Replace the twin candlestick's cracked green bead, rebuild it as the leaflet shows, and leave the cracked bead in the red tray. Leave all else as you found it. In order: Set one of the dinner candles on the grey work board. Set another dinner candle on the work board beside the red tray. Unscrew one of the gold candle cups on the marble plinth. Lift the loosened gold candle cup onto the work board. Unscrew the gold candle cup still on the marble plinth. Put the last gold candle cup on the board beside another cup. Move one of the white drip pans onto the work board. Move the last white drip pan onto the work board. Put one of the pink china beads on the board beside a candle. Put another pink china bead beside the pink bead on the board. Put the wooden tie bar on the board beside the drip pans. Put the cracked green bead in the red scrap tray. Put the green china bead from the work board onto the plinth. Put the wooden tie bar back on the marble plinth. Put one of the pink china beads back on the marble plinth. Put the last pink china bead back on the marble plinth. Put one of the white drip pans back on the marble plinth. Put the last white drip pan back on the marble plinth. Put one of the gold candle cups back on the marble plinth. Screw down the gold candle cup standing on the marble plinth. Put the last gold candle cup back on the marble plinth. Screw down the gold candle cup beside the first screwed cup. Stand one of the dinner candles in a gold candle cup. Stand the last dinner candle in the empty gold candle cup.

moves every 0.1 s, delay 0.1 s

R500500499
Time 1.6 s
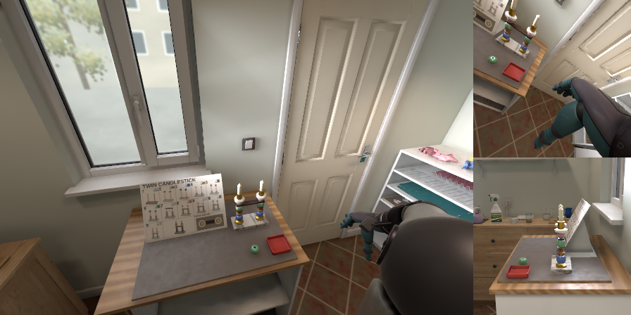C528 R595629348500600500489500599096t515488623i521606624m504606625r487607622l472604602e543540268 E494528

hold
Ri501500500r500489501l500498501
Ri502500500m501500500r500458494l502476507
Ri502500500m502500500r502437467l506446496
Rm502500500r503450448l507439468
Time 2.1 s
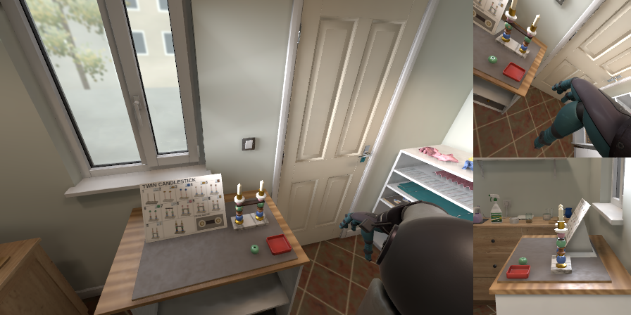C528 R595629348500600500489500599096t515488623i523605624m505606625r487576620l473589608e543540268 E494528

Rl505462455
Rl501489465
Rl500500486
Rr500501495l501500495
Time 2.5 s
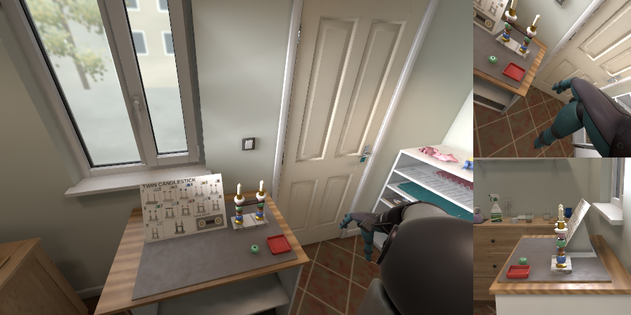C528 R595629348500600500489500599096t515488623i523606624m506606625r490539571l478538564e543540268 E494528

Rl501501497 B503498502
Rl500501497 B512491506
Rl500501499 B524483512
B535475517
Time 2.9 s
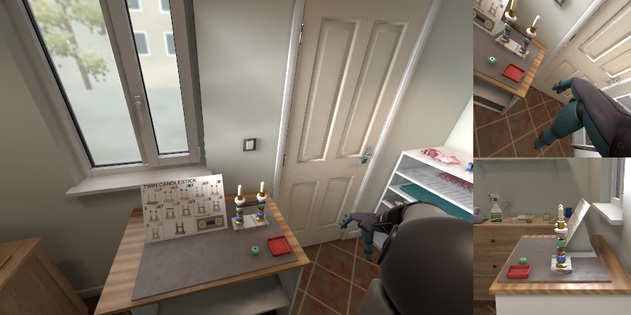C528 R595629348500600500489500599096t515488623i523606624m506606625r490540566l479539560e543540268 E494528

B542470521
B547466524
B549465525
B548466524
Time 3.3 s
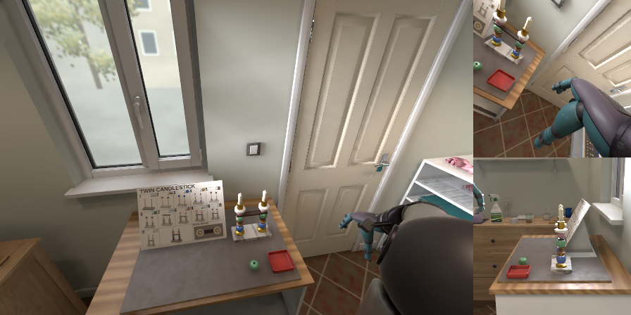C528 R595629348500600500489500599096t515488623i523606624m506606625r490541566l479539560e541540265 E494528

B544470522
R499499499 B536475519
B526481514
B515489508
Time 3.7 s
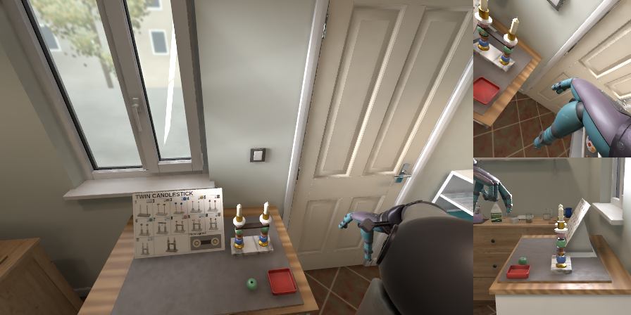C528 R595630348500600499489501599096t515488623i523606624m506606625r490541566l479539560e541540265 E494528

hold
hold
hold
hold
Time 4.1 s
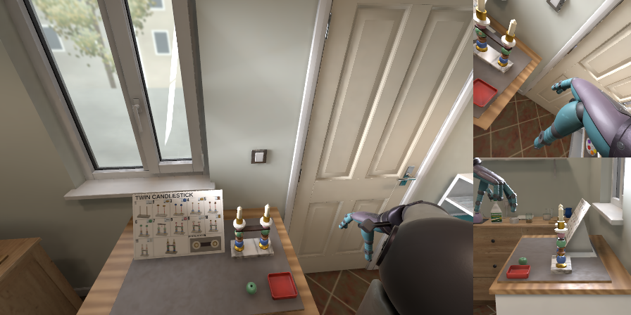C528 R595629348500600500489500599096t515488623i523606624m506606625r490541566l479539560e543540268 E494528

hold
hold
hold
hold
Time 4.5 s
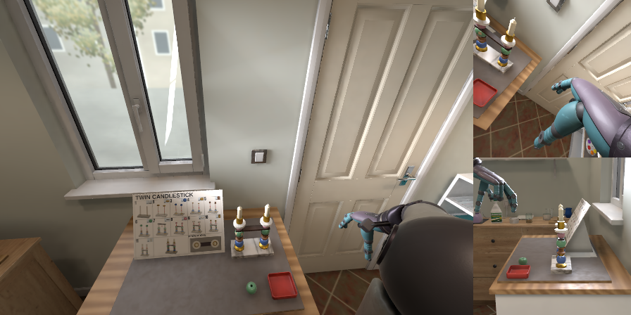C528 R595629348500600500489500599096t515488623i523606624m506606625r490541566l479539560e543540268 E494528

R500501499
R500507499e500507500
R500516499e500516500
R500524499e500524500
R500526500e500527500
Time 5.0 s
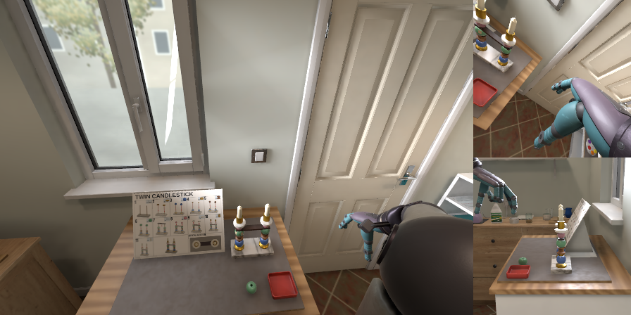C528 R595630348500600500489500599096t515488623i523606624m506606625r490541566l479539560e543540268 E494528

R500522500e499525499
R500514500e499517499
hold
hold
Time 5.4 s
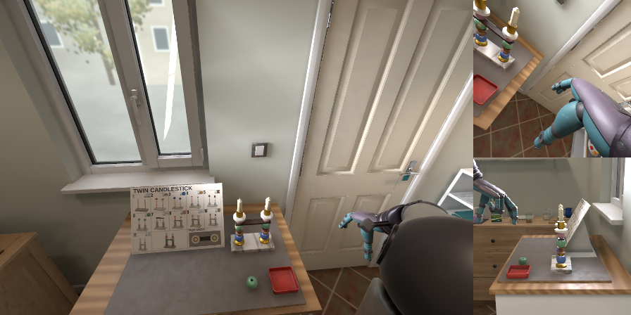C528 R595629348500600500489500599096t515488623i523606624m506606625r490541566l479539560e543540268 E494528

hold
hold
E501512
E504538
E507567
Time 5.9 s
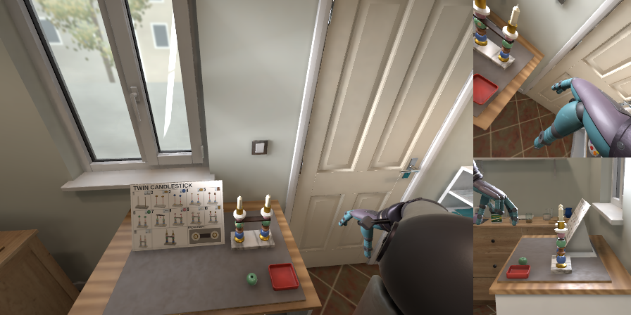C529 R595629348500600500489500599096t515488623i523606624m506606625r490541566l479539560e543539268 E494529

E509584
E508580
E505555
hold
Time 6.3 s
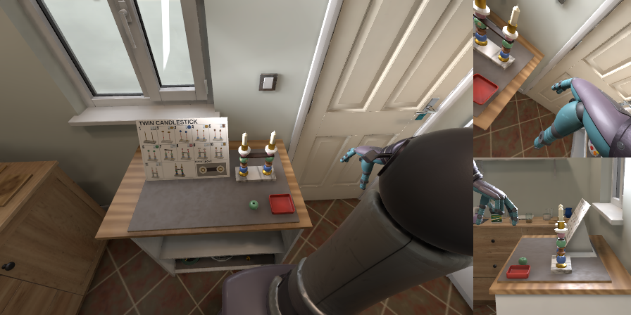C548 R600621347500600500493500600096t515488623i523606624m506606625r490541566l479539560e544532269 E496548

hold
hold
hold
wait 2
R484496507500498500500t500504501i500494501m500495500
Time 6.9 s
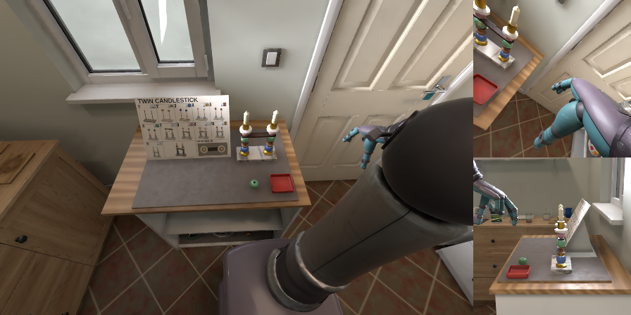C552 R600619348500600500493500600096t515488623i523606624m506606625r490541566l479539560e544530270 E496552

R467492517500495500500t500512501i500485501m500488500
R447487527500489500500i501486501m500488500
R436485533500483500500t500513500i501489500m500488500
R430484537500479500500t500512500i500489500m500488500
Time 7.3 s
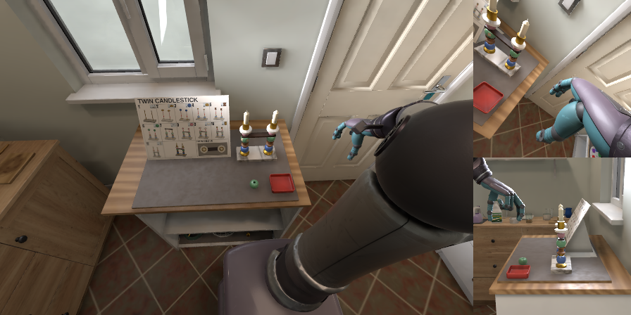C552 R588617354500600500485500599078t515499624i524591626m506594625r490541566l479539560e542530268 E496552

R428484538500477500500t500513500i500489500m500488500
R427484538500476500500t500513500i500489500m500488500
R427484538500475501500t500511500i500489500m500488500
R427485538501475501500t500510500i500495500m500490500
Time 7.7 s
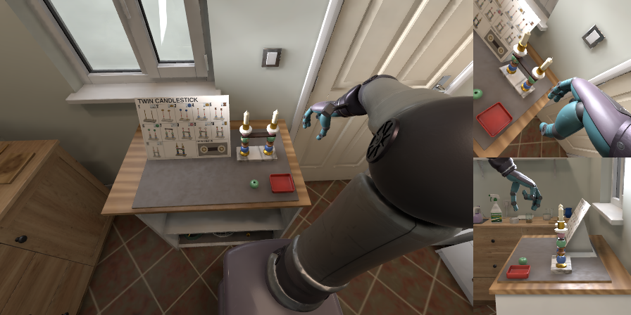C552 R564611367501600499459501591048t515515624i524577626m506579625r490541566l479539560e541530269 E496552

R428486538501475501500t500502500i500495500m500495500
R427488538501475501500t500502500m500497500
R427489538500476501500t500502499i500497499m500498499l500500499
R427492538500477500500t501514497i499492498m500492498r500500498l500500498
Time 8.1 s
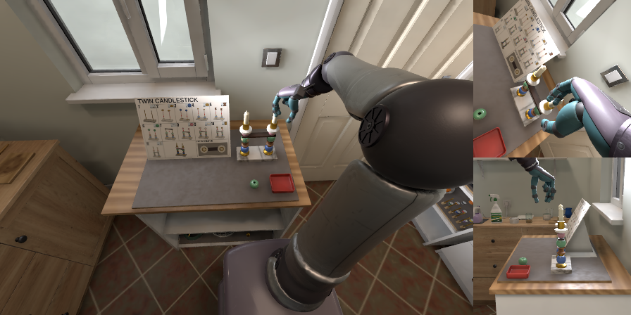C552 R538607381500600500433500575036t515520624i524571626m506571625r490541566l479539560e543531278 E496552

R429496537500479500500t500504499i500498499m500498499r500500499l500500499
R439505531501483501500t501511498i499495499m500495499r500500498l500500498
R453513524501489501500t499494502i500505501m500504501r500500501l500500501
R472512513501494501500
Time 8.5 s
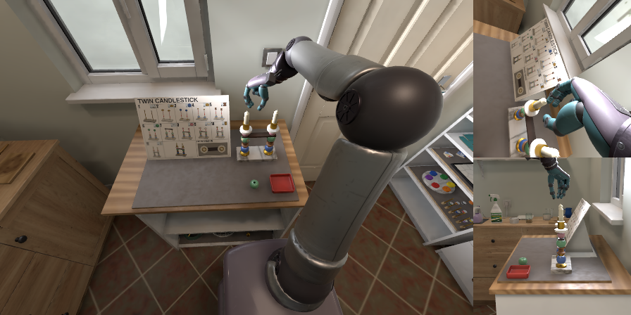C552 R515606393500600499418501557020t516531622i523566624m506566624r490540565l479539558e545536293 E496552

R487506506
hold
hold
R501500499
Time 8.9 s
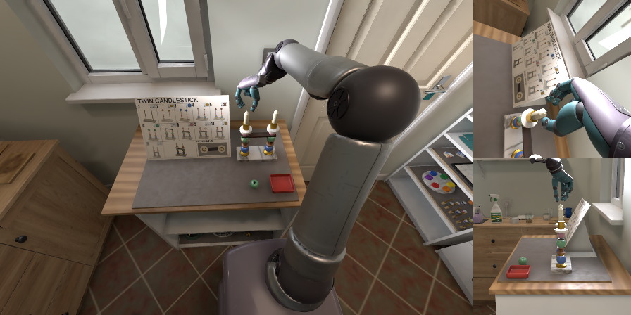C552 R510609396500600500416500554033t515523625i523571625m506570625r490540566l479539559e544538298 E496552

hold
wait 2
R502499497
hold
hold
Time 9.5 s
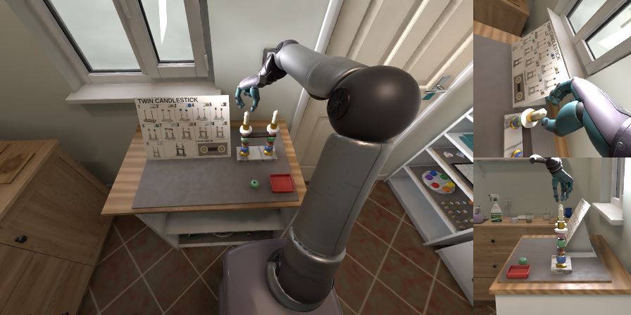C552 R510609396500600500416500554033t515523625i523571625m506570625r490540566l479539559e544538298 E496552

hold
R501499499
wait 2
R501508500
R501517501
R501527501
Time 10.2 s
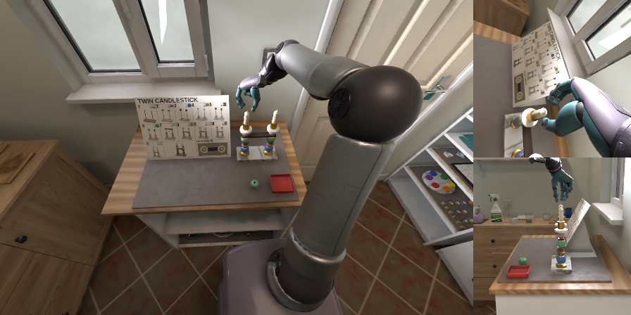C552 R510609396500600500416500554033t515523625i523571625m506570625r490540566l479539559e544538298 E496552

R501530500
R501525499
R501517499t500507500i500495500m500495500
R501509499t500512500i500489500m500489500
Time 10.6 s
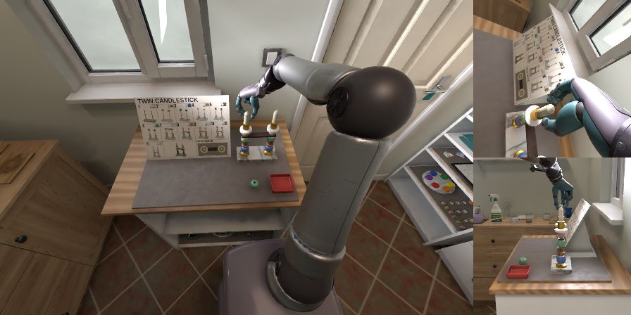C552 R510619396500600500416500554033t515523625i523571625m506570625r490540566l479539559e545540301 E496552

Rt500506500i500489500m500489500
Rt500505500i500495500m500495500
Rt501502499i500500499m500501500
Rt501508498i500500499m500500499r500500499l500500499
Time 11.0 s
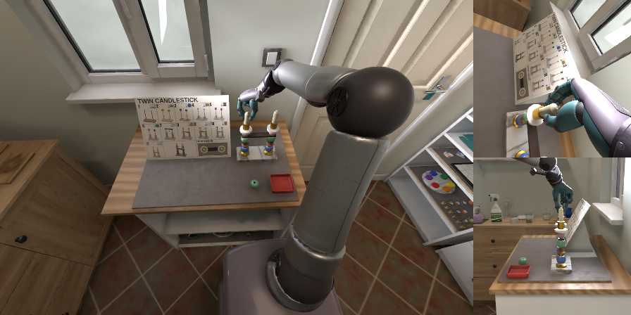C552 R511621396500600500416500554015t515530625i524561626m506560625r490540566l479539559e546540302 E496552

Rt501511496i499496498m500497498r500500497l501500497
Rt501510497i499494499m500495498
Rr500500497l501501497
R500497499r500500497l501500498
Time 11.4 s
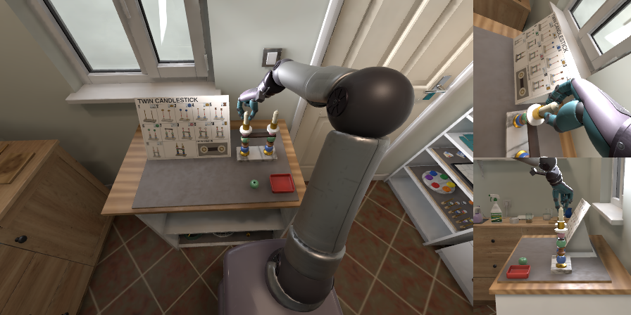C552 R511621396500600500416500554013t515534624i524563625m506561625r490540564l479539557e546540302 E496552

R500493499i499494498r500500497l500500498
R500485499r500500497l500500498
R501475499
R499471493500499500500r500501497l500501498
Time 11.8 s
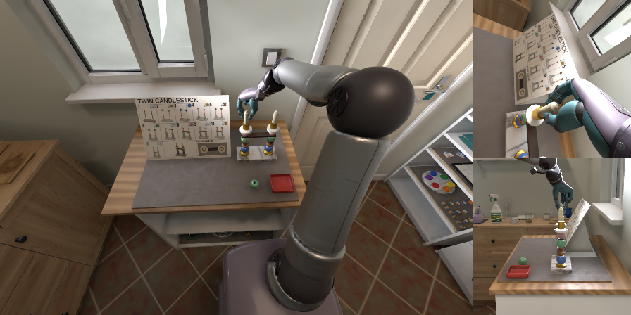C552 R510620396500600500416500554013t515534624i524562625m506561625r490540560l479539554e545540301 E496552

R495476482500497500500
R490493468500494500500
R486516455500491500500r499501498l500501499
R484536448500488500500
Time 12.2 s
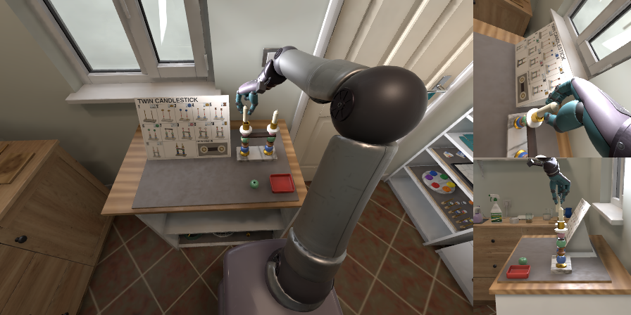C552 R509612392500600500414500551013t515534624i524562625m506561625r491541558l479540552e544537296 E496552

R482548447500485500500
R483553448499484500500
R483556449499484500500
R485557450500485500500
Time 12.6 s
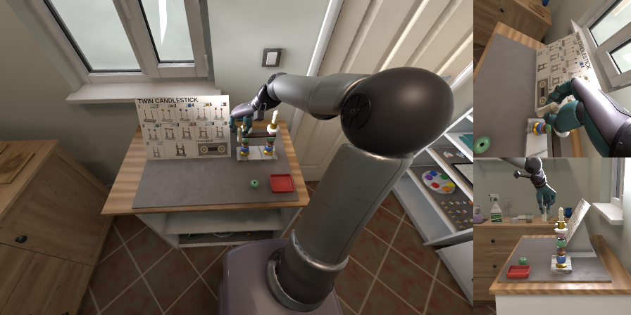C552 R503626375500600500407500537013t515534624i524562625m506561625r490542556l478541552e545535290 E496552

R485558451500484500500
R486559453500484500500
R486560456500485500500
R488559461500487500500
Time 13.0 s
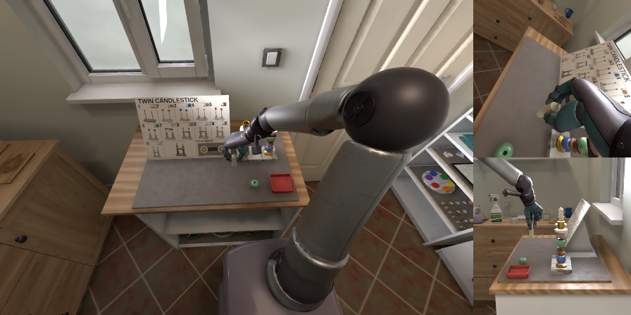C552 R497647358500600500402500519013t515534624i524562625m506561625r490542556l478541552e547537294 E496552

R490556468500490500500
R494547478
R497534488
R499521495
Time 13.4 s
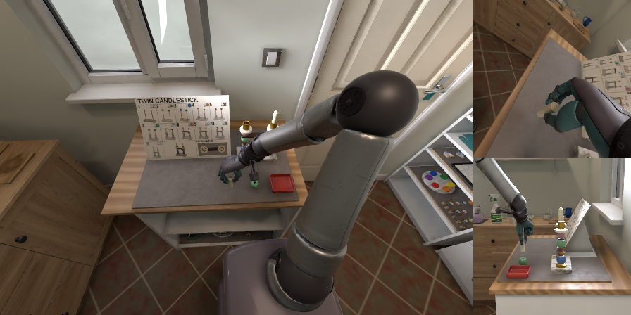C552 R493667347500600500400500506013t515534624i524562625m506561625r490542556l478541552e552544307 E496552

R500512498
R501506499
hold
hold
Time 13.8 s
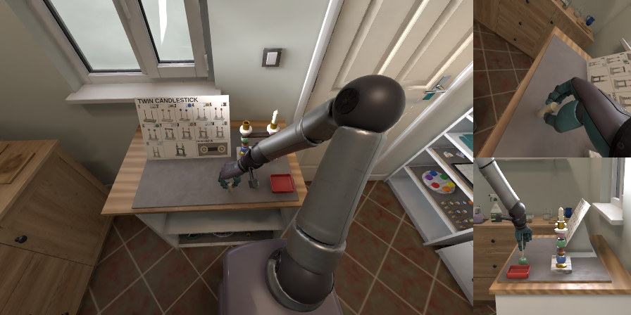C552 R493673345500600500400500505013t515534624i524562625m506561625r490542556l478541552e554548311 E496552

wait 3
R500499499
hold
hold
R500498500t500504499i500497499m500498499r500501500
R500496500t500499500i500499500m500499500r500500499
R500489500t500498500i500502500m500502500r500499500
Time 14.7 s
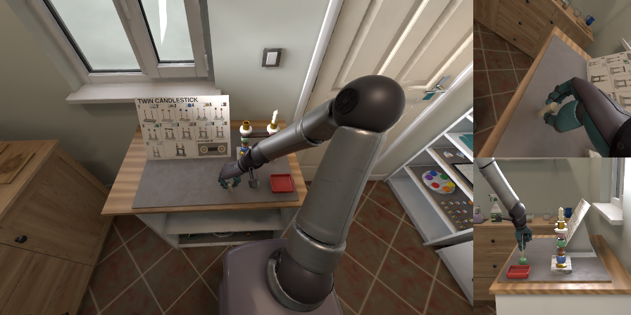C552 R493673346500600500400500506013t515533624i524562625m506561625r490542556l478541552e554548312 E496552

R500482499t500496500i500505500m500505500r500499500
R501471499t500492500i500509500m500509500r500499502l500499502
R502463500t500492500i500507500r500499504l500499504
R510454510500501500500l500499503e487477464
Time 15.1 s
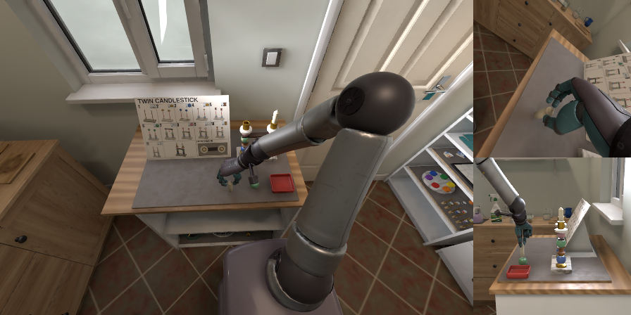C552 R493666346500600500400500505027t515527624i524569625m506568625r490541558l478541553e552544307 E496552

R520448521500503500500r500500506l501498503e489479464
R531445532500508500500l501498503e492483467
R537444539500511501500r500500504l501499503
R541445543500514500500r500500502
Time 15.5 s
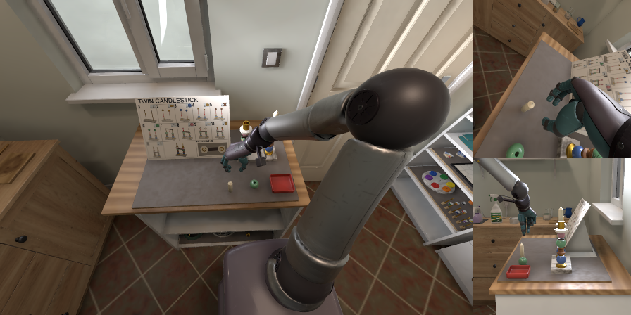C552 R500648354500600500401500511033t515523624i524571625m506570625r490540564l479538557e549537295 E496552

R543446545500515500500r500500502l500500501
R543447546500516500500l500500501
R544448546500516500500
R545450547500516500500l500501501
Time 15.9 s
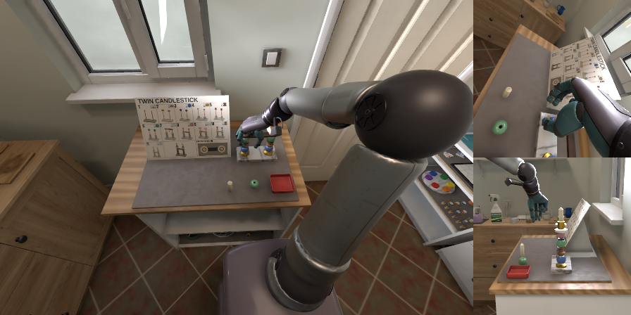C552 R514630370500600500404500529033t515523624i524571625m506570625r490540566l478538559e548535289 E496552

R545451548500516500500
R546454549500515500500
R546458549500514500500
R541473543500512500500
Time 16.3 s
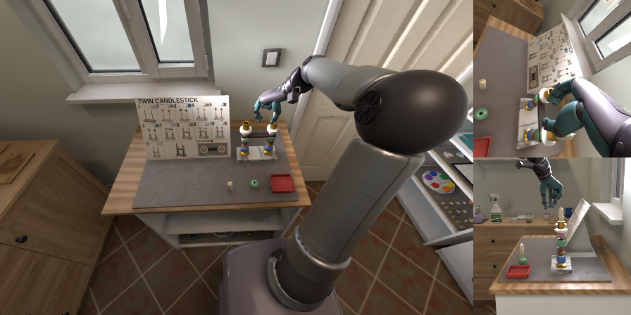C552 R530613387500600500411500546033t515523624i524571625m506570625r490540566l478539560e550536292 E496552

R532488534500508500500
R520498520
hold
R503500501501501499500
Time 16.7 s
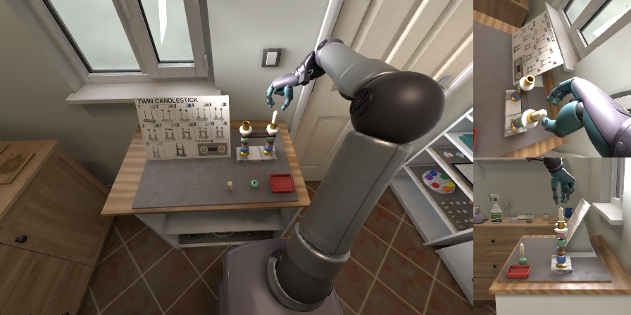C552 R540609398499600499416500554033t515523624i524571625m506570625r490540566l478539560e554541300 E496552

hold
R500499499
hold
R500504499
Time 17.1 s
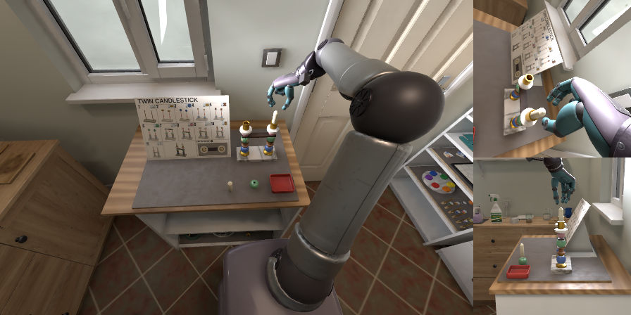C552 R540609398500600500416500554033t515523624i524571625m506570625r490540566l478539560e554541300 E496552

R500513498
R500523498
R500530499
R500529499
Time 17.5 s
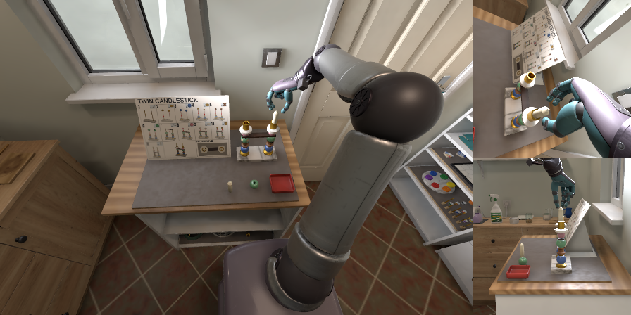C552 R540614398500600500416500554033t515523624i524571625m506570625r490540566l478539560e555541301 E496552

R500522499
R500513498t500511500i500489500m500489500
R500506499
R500502499t500505500i500494500m500496500
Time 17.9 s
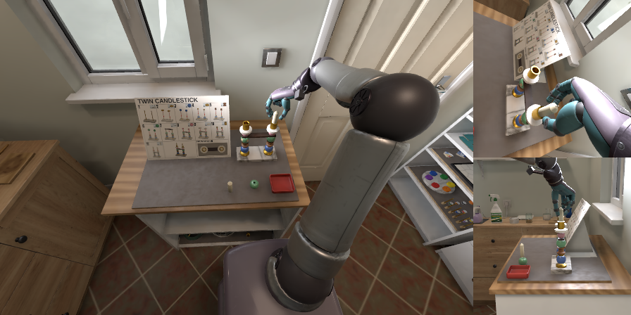C552 R540621398500600500416500554022t515528624i524566626m506565625r490540566l478539560e556543302 E496552

Rt501504499i499498499m500499499r500500499l501500499
Rt501508498i499497499m500497499r500500497l501500497
Rt501508498m500496499
Rt501505499m500498499r500500497l501500497
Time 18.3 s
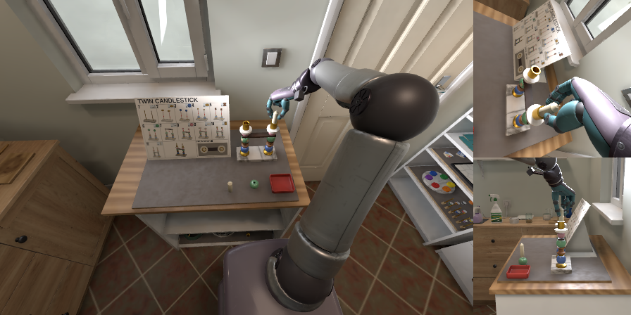C552 R540622398500600500416500554014t515533624i523562625m506561625r490540564l479539558e556543302 E496552

Rt500506499i500495499m500497499r500500497l501500498
Rr500500497l500500498
R500495499t500507498m500496499r500500497l500500498
R500490499t501508498r500500497l500500498
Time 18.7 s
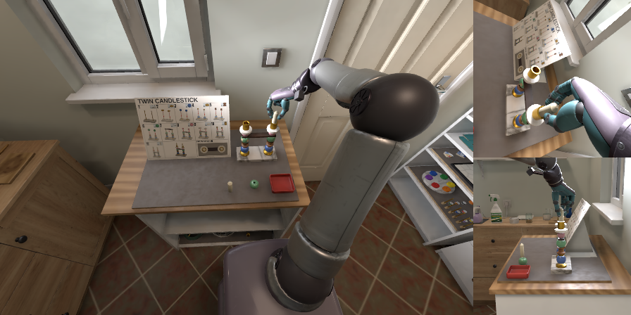C552 R540622398500600500416500554014t515533624i524561625m506561625r490540561l479539555e556543302 E496552

R500479499i499495499m500496499l500501498
R502472496t501509498r500501498l500501498
R508475482r500501498
R515487467500501500500i498494498l500501499
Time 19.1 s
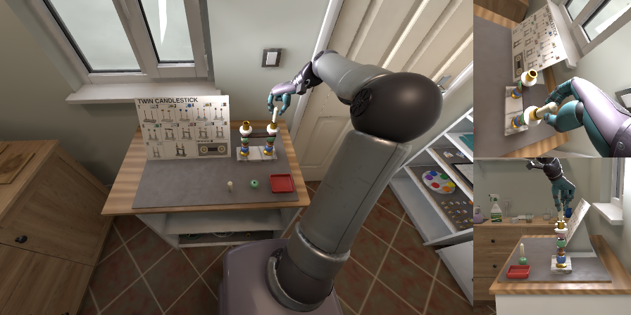C552 R540615397500600500416500554012t514534624i524562626m506559625r490540558l479540552e555542301 E496552

R521511458500502500500i498493497r499501499l500501499
R523535458500504501500
R522555465499504500500r500501499l500501499
R520565472499504500500
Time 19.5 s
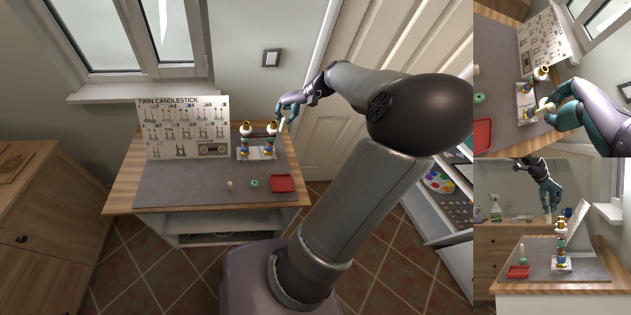C552 R547620385500600501418500557012t514534624i524562625m506558624r490541557l478541551e555537292 E496552

R517569479500504500500t503509497i499492498r500502499
R515571484500504500500
R513572488500504500500t503510497
R512572491500504500500
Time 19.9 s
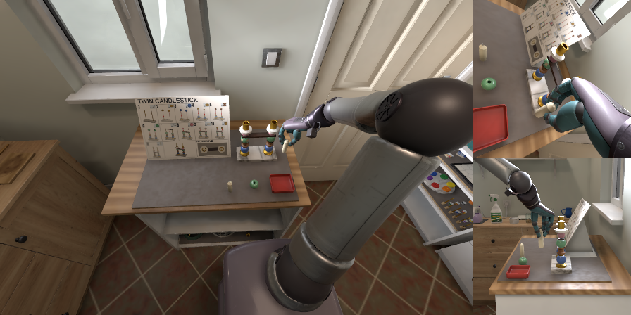C552 R553644378500600500420500561011t514534624i524563626m506558624r490543556l478542551e560540294 E496552

R509567494500504500500e526526527
R506559497
R503544498
R501529499
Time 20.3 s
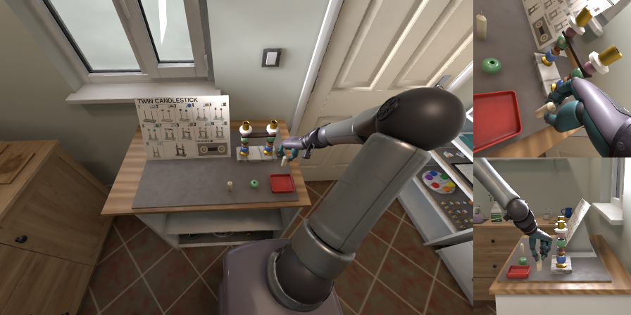C552 R556667376499600499423500564011t514534624i524563626m506558624r490543556l478542551e570548303 E496552

R500515499
R500508499
hold
hold
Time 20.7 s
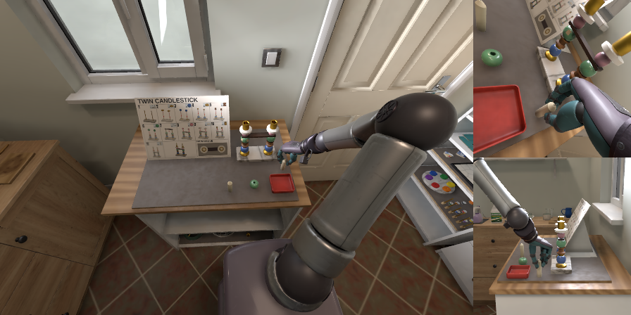C552 R556672376500600500423500564011t514534624i524562626m506558624r490543556l478542551e573552306 E496552

R499502499
hold
hold
R499500499t502505499i499496499
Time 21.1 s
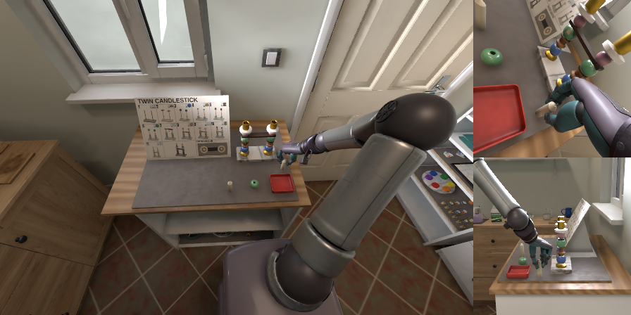C552 R556673376500600500423500564011t514534624i524562626m506558624r490543556l478542551e573553306 E496552

R499498499t501500500i500499500m500499500
R499491499t500498500i500502500m500502500
R500483499t500496500i500504500m500505500
R500471499t500491500i500509500m500512501r500499502l500499501
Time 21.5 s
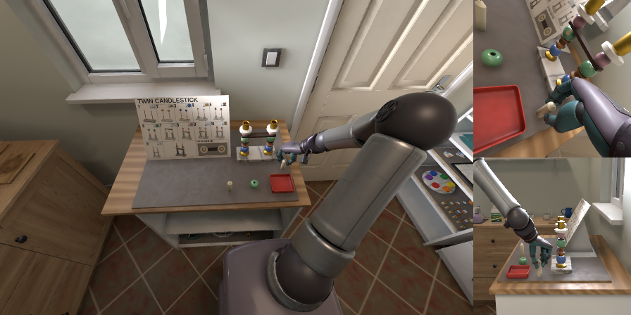C552 R556671376500600500423500564014t514532624i524564626m506559624r490543556l478542551e573552306 E496552

R499463498t501491500m500511501r500496504l501497503
R496464497t501494500i500504500r500499505l500498504
R492468495t501496500i499502499m500504500r500499503l501499506
R486472493t500495500i499503499m500505500r500501505
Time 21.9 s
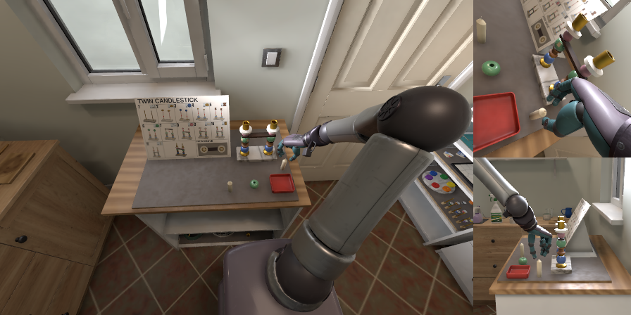C552 R556660376500600500423500564033t515523624i524572626m506570625r490541560l478540554e568546301 E496552

R481471492i500503500l501500504
R477471493500502500500l500500502
R475471495500505500500r500500502
R474473497500515500500l500500501
